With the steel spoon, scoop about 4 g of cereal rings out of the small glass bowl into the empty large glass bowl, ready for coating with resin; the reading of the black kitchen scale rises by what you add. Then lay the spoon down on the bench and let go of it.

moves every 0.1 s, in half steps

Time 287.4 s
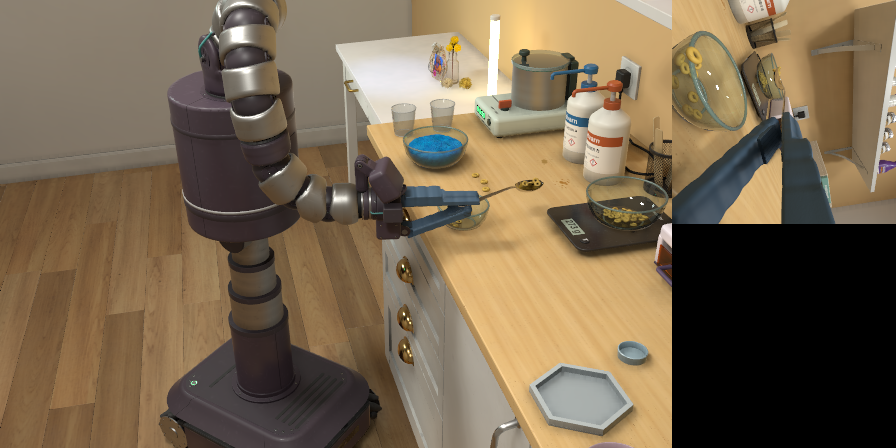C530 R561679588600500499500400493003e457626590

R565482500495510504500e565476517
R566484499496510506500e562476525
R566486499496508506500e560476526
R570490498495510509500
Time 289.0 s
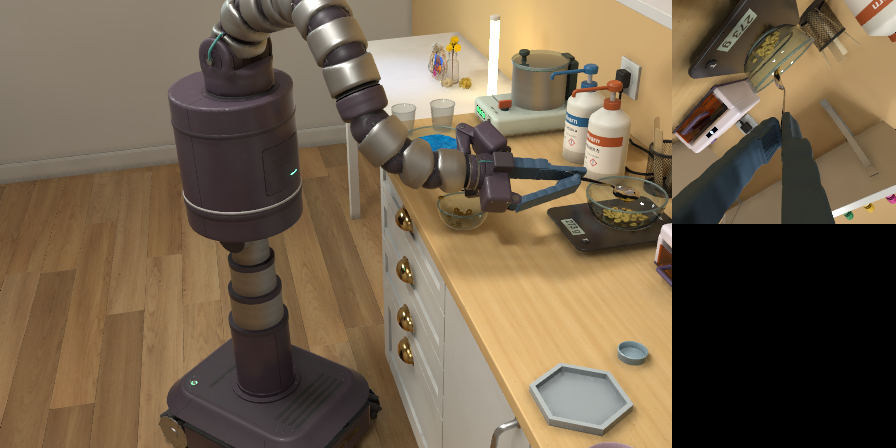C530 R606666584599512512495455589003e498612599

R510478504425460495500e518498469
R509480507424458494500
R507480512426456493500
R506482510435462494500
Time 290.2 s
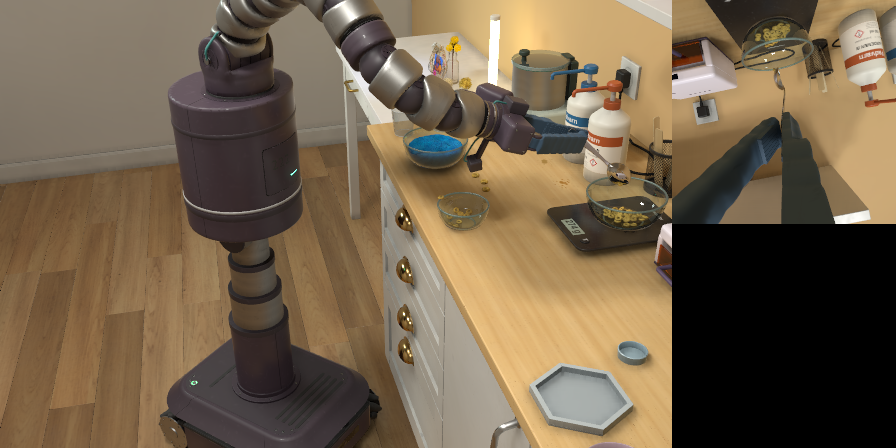C530 R605651590592534521481490598003e498589600

R447482530550542528500
R437492531550542528500
R426494536556548532500
R417498540559552535500
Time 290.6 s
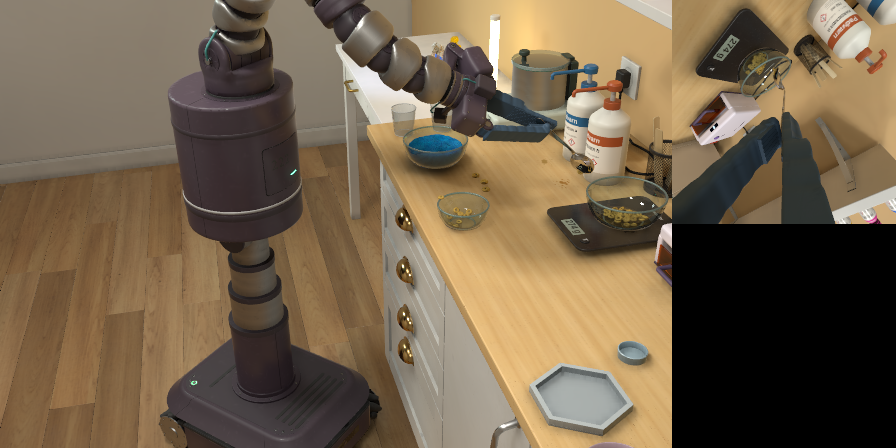C530 R590650599589546504521452585003e485573611

R415500540559552535500
R416502538560552532500
R425504528552546529500
R438502518542538524500
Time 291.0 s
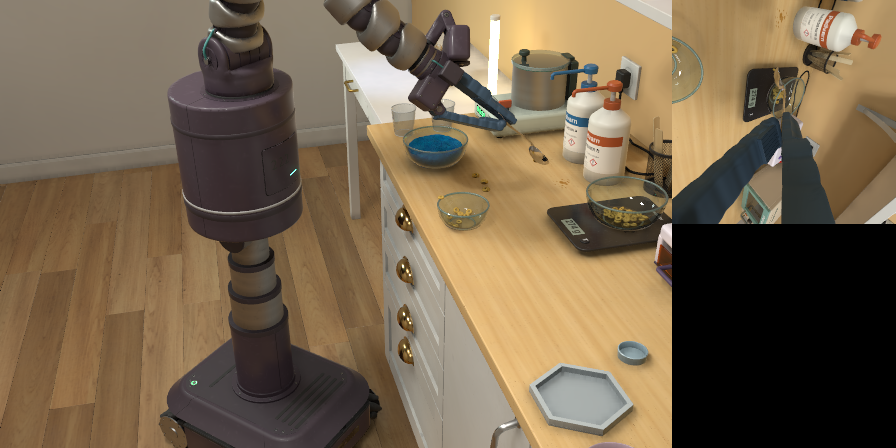C530 R574651607577563496558432545003e478557624

R458504513528526517500
R473502508517516510500
R487500501509508505500
R496498500
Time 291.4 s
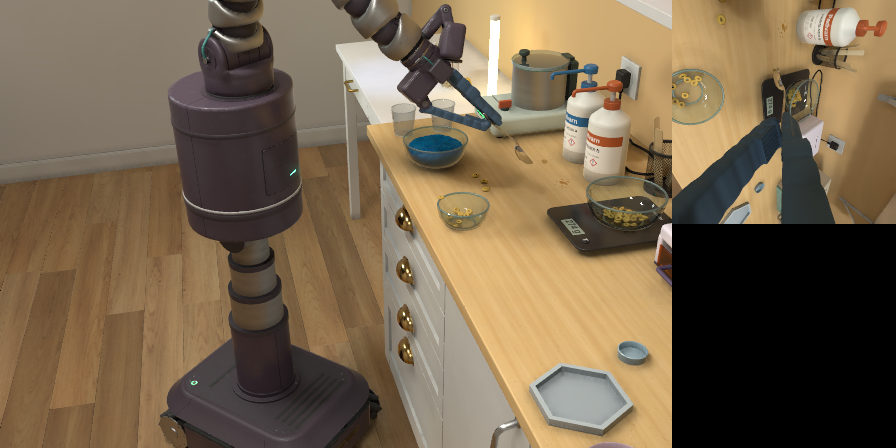C530 R569651609572569496566432531003e481551633

hold
hold
R498496501500500500500
hold
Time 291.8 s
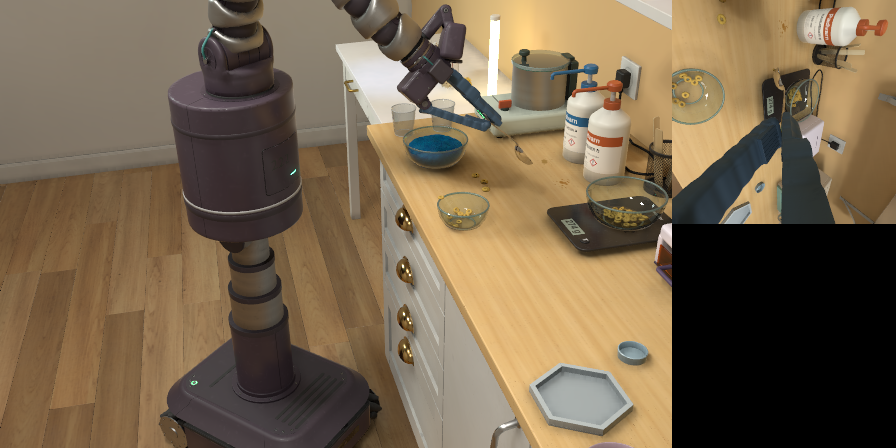C530 R569651609572569496567432531003e481551633

hold
R499500496501500497500
R496508489507500495500
R490520474513498490500
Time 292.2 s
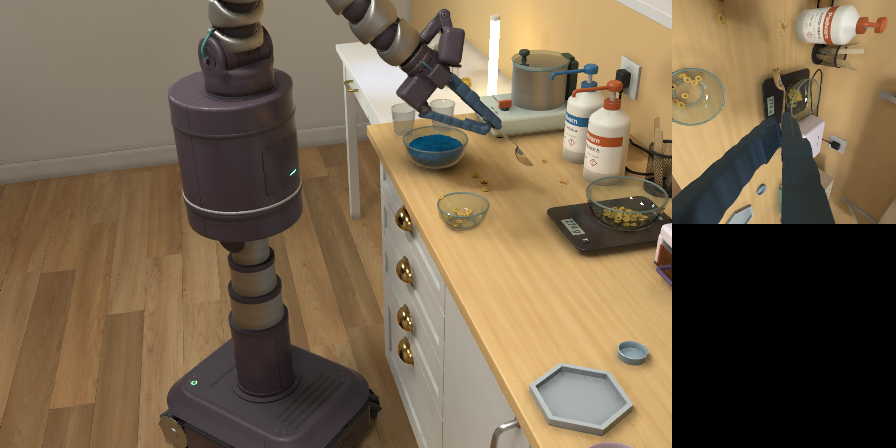C530 R569653607574568499565430529003e481553630

R485530457517498484500
R477534442522500478500e457574397
R468538435521502472500e444590391
R461536429517506467500e426602394
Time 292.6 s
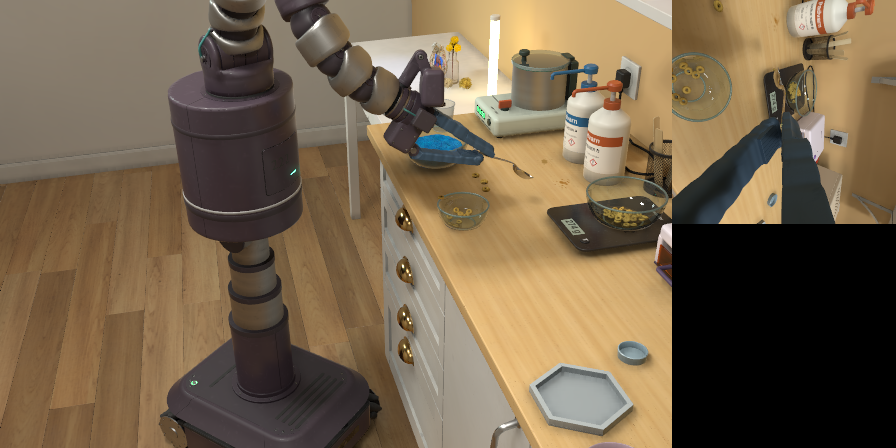C530 R563662594584554509552416517003e473568610

R455540425516510465500
R444546423512514465500
R436550420509516462500
R427550419506520461500
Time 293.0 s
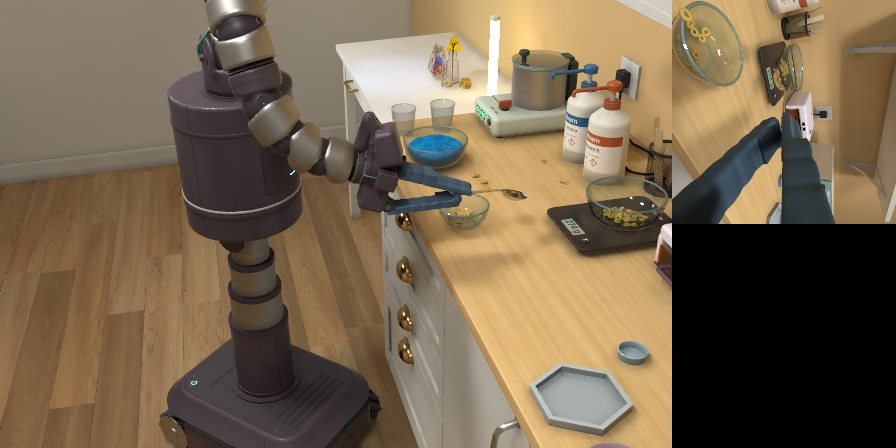C530 R551672577596528505528404505003e454595590

R421550422502522462500
R432548437502522467500
R453552456502516473500
R474558478502512478500
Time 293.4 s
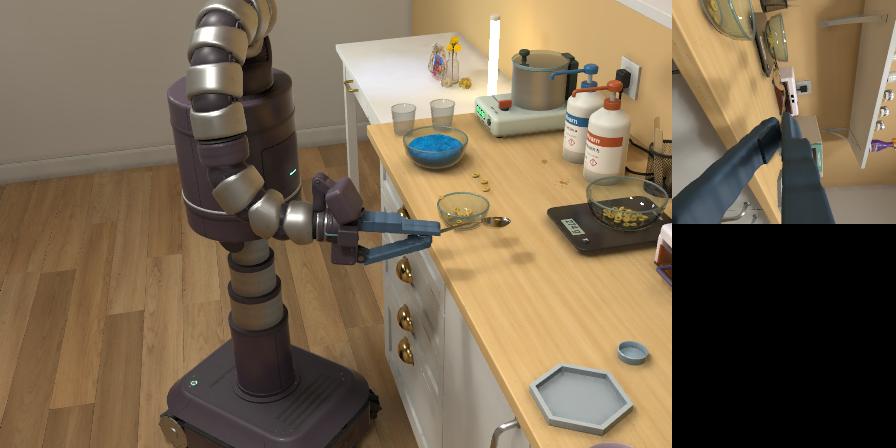C530 R538684564600505494505400501003e440624584

R489560494502506484500
R499560503504504488500
R501552504503502490500
R501540504503504492500
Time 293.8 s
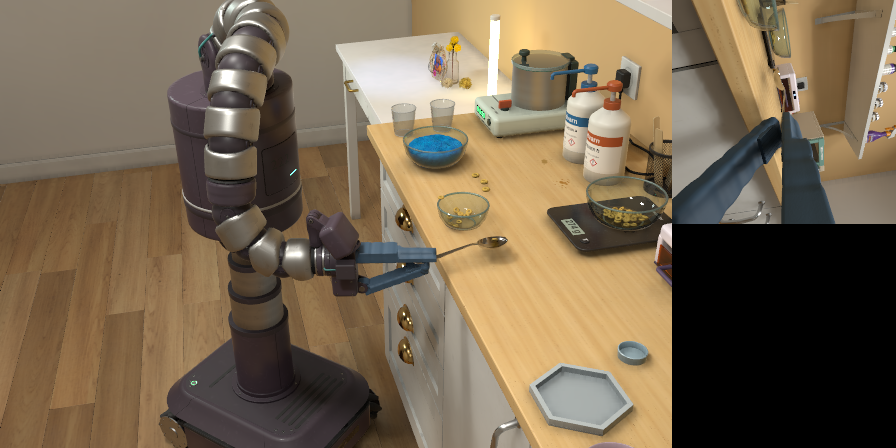C530 R537697564600496493496400499003e445644585

R501528504
R501516504
R501510504500500500500
Re498508494
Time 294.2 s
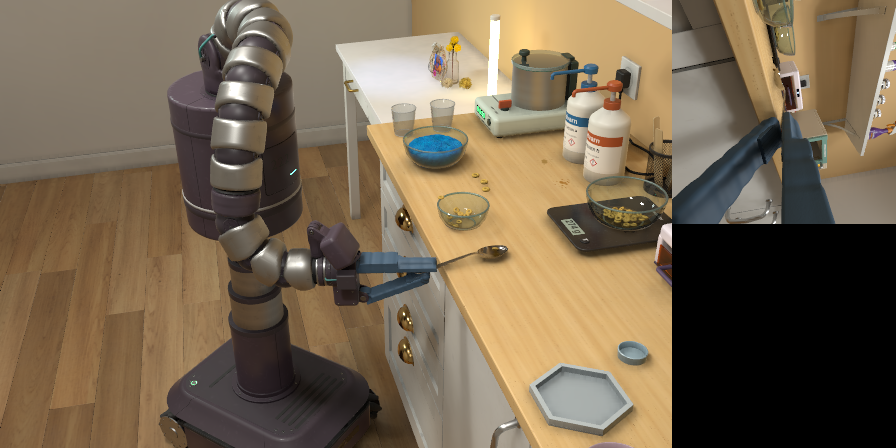C530 R537701564600495491495400498003e447650586

hold
hold
hold
hold
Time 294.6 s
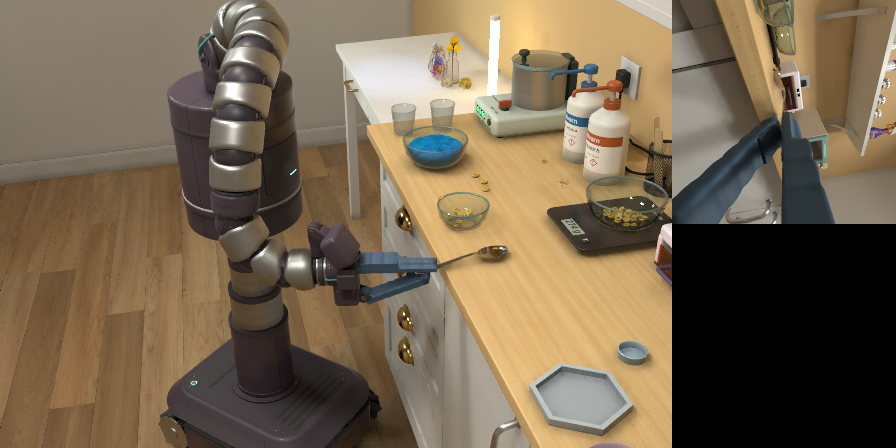C530 R537701564599495491495400498003e446650585

hold
hold
R499498503500500500522
hold
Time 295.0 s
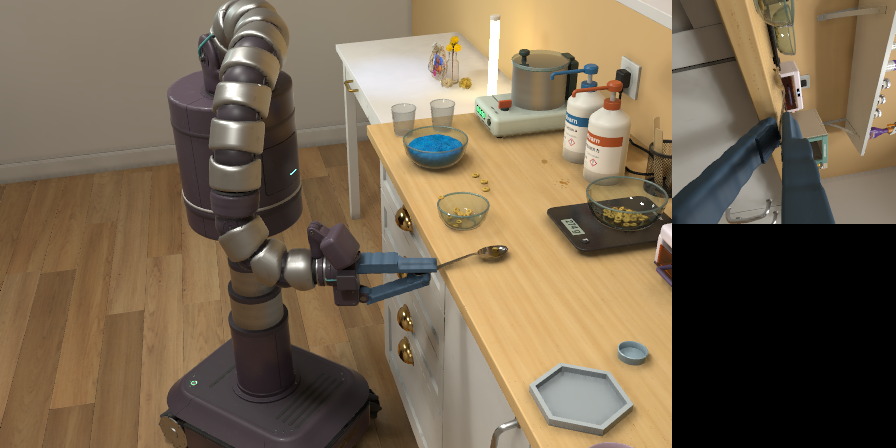C530 R537701564600495491495400498014e446650585

hold
hold
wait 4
R496496501
R485496500
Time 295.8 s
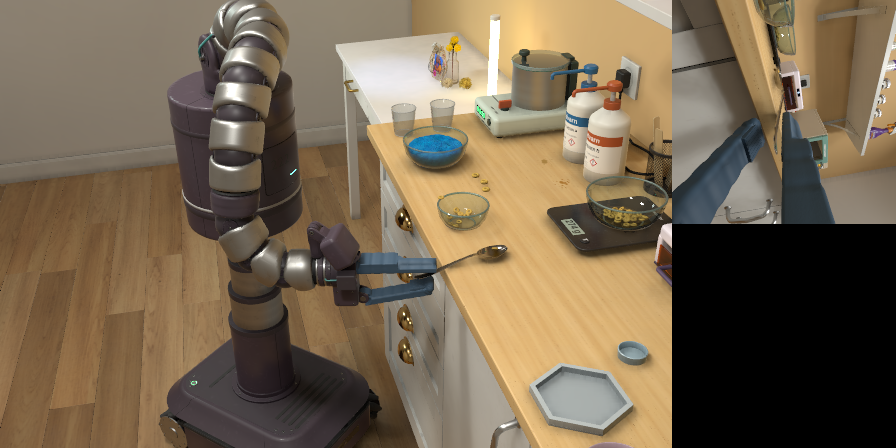C530 R537701564600495491495400498028e446650585

R473496496
R462496491
R457494489
R456486487500500504500
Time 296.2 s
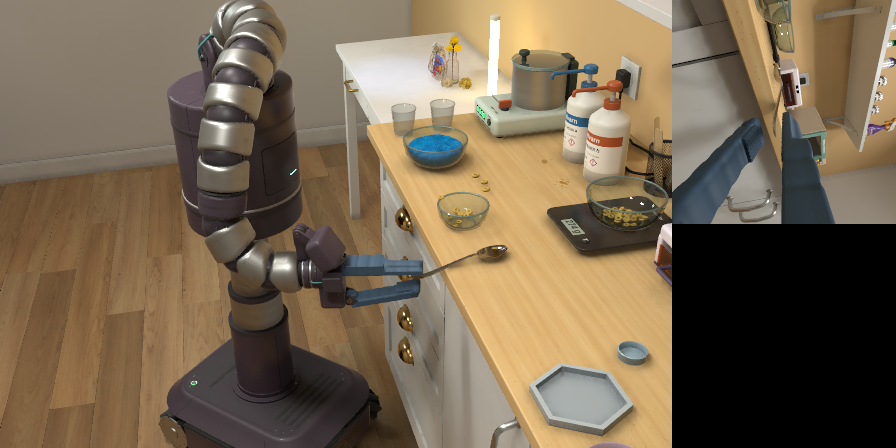C530 R529701562599495491495400498028e440650584

R463472489500500511500
R474456493501500519500
R482446498501498525500
R484438498500498528500
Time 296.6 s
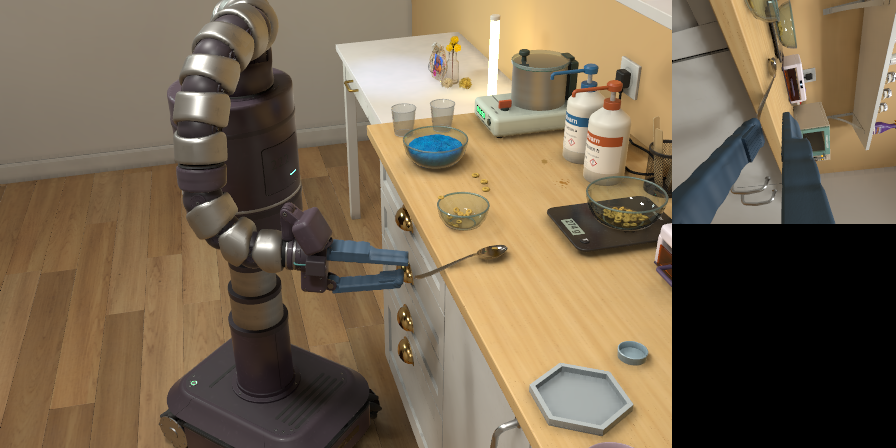C530 R523693560599508490508400497028e431633585

R486438497503498529500
R486444497502498527500
R487458501500496522500
R491470499499498513500
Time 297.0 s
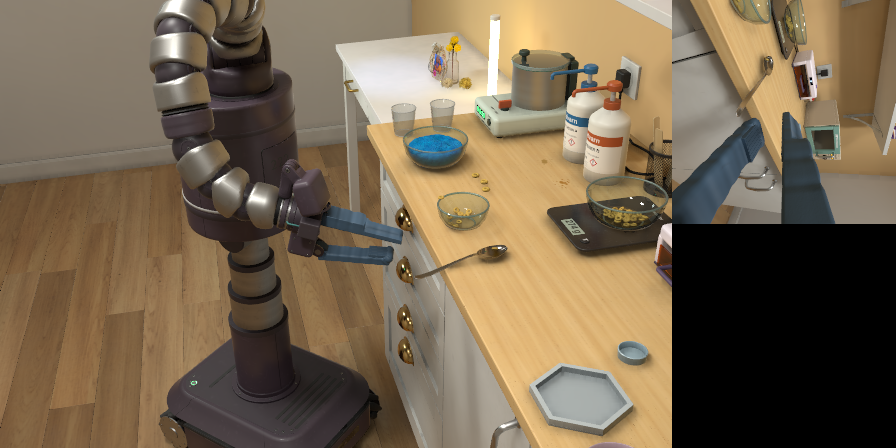C530 R520682559596527491527404496028e425610587

hold
hold
R499498503
hold
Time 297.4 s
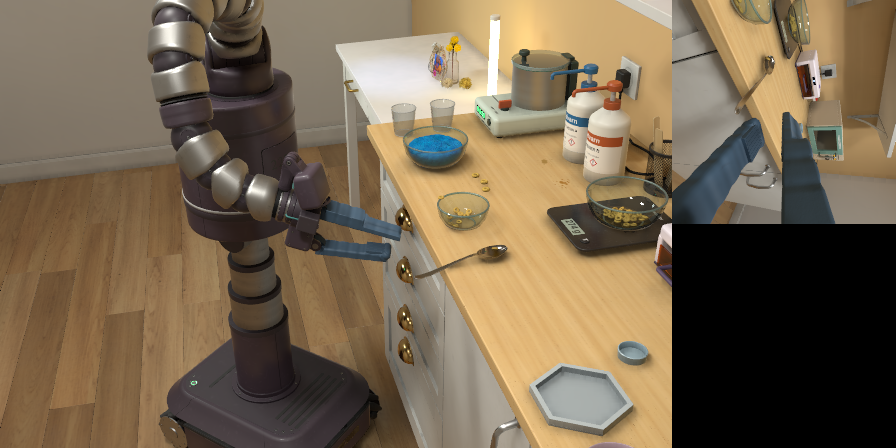C530 R520681559595529491529404496028e425607587

hold
hold
hold
hold
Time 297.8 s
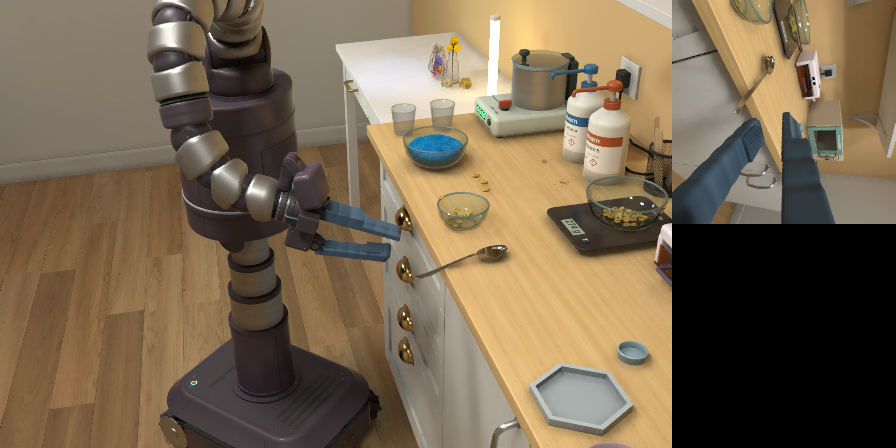C530 R520681559595529491529404496028e425607587

hold
hold
hold
hold
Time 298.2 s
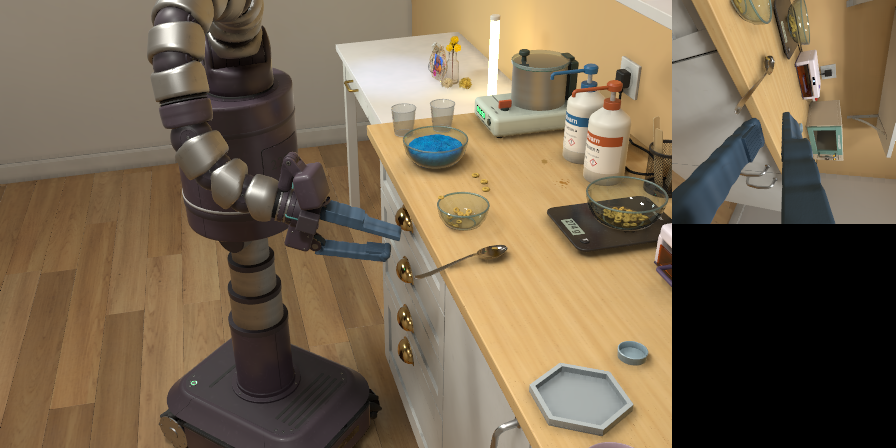C530 R520681559595529491529404496028e425607587

done
